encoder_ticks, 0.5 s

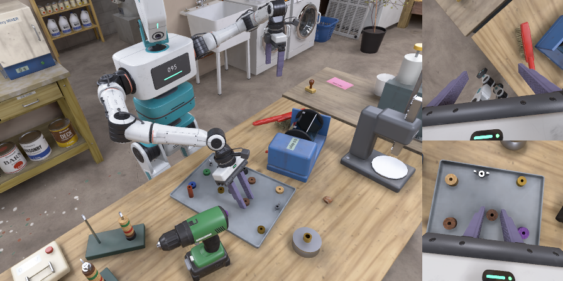R joints 93 27 -104 71 -100 59 43, 672 -160 24, 42 6 -91, 12 -99 0, 39. L joints 121 72 -93 102 106 -114 89, 387 399 230, 0 0 -100, 83 -56 0, 128. Torso joints 381. Base. Camera 1075 -649 832, -58 51 -64, 71 70 -9
3104,2350,865,2855,907,2721,2532,39,3430,2870,984,3209,3251,756,3060,128,381,0,0,2048

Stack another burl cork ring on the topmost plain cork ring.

3130,2362,877,2871,922,2749,2525,23,3430,2870,985,3209,3251,756,3060,128,381,0,0,2048
